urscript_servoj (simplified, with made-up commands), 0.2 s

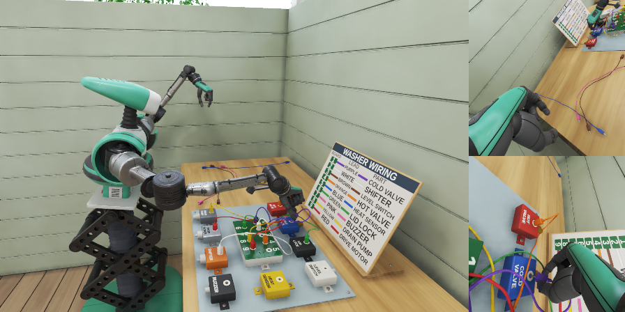R joints 89 57 -76 66 101 -52 -65, 683 -373 67, 37 -22 -90, 51 86 0, 3, tips 16 33 124, 16 57 126, 7 45 63, -10 43 57, -22 42 51. L joints 135 78 -76 91 109 -101 -8, 423 386 380, 0 -1 -100, -85 52 0, 16, tips 15 -25 124, 16 -68 125, 7 -43 74, -10 -40 65, -21 -39 60. Torso joints 206. Base. Camera 298 -1207 594, 17 93 -32, 98 -18 0
right: servoj([1.5481, 0.9885, -1.3201, 1.1598, 1.7571, -0.9053, -1.1394])
right: rq_move(246)
right: set_thumb([0.016, 0.033, 0.124])
right: set_index([0.016, 0.057, 0.126])
right: set_middle([0.007, 0.045, 0.063])
right: set_ring([-0.010, 0.043, 0.057])
right: set_little([-0.022, 0.042, 0.051])
left: servoj([2.3529, 1.3573, -1.3244, 1.5919, 1.9096, -1.7658, -0.1364])
left: rq_move(213)
left: set_thumb([0.015, -0.025, 0.124])
left: set_index([0.016, -0.068, 0.125])
left: set_middle([0.007, -0.043, 0.074])
left: set_ring([-0.010, -0.040, 0.065])
left: set_little([-0.021, -0.039, 0.060])
set_torso([0.206])
set_base([0.000, 0.000, 0.0000])

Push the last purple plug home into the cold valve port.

right: servoj([1.5437, 0.9942, -1.3207, 1.1702, 1.7548, -0.8999, -1.1343])
right: rq_move(255)
right: set_thumb([0.017, 0.040, 0.122])
right: set_index([0.017, 0.049, 0.123])
right: set_little([-0.021, 0.042, 0.052])
left: rq_move(214)
left: set_thumb([0.016, -0.026, 0.124])
left: set_index([0.015, -0.069, 0.125])
left: set_middle([0.006, -0.043, 0.074])
